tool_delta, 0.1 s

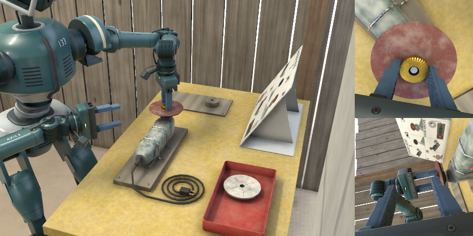R -191 659 1179, 90 1 43, -1 100 0, 50. L -37 714 1362, 0 100 0, -32 0 95, 39. Base. Camera 858, 0 49 87, 100 0 0

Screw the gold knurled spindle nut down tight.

R500500500500500500500 L501500500501501557461 B500500500
